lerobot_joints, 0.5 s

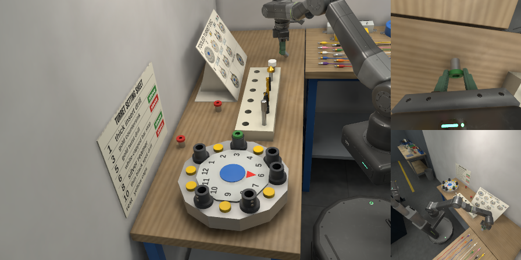R joints 73 64 38 0 77 -62, 201 -699 53, -1 0 -100, 19 98 0, 32. Torso joints 454. Base. Camera 781 919 895, -5 -80 -60, -98 16 -13
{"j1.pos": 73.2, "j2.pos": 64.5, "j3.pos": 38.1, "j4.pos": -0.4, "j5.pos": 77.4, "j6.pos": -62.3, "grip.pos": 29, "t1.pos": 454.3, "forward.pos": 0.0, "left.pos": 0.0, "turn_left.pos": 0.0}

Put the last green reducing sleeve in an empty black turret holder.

{"j1.pos": 79.7, "j2.pos": 60.0, "j3.pos": 44.1, "j4.pos": 19.6, "j5.pos": 69.4, "j6.pos": -74.7, "grip.pos": 16, "t1.pos": 454.3, "forward.pos": 0.1, "left.pos": 0.0, "turn_left.pos": 0.0}
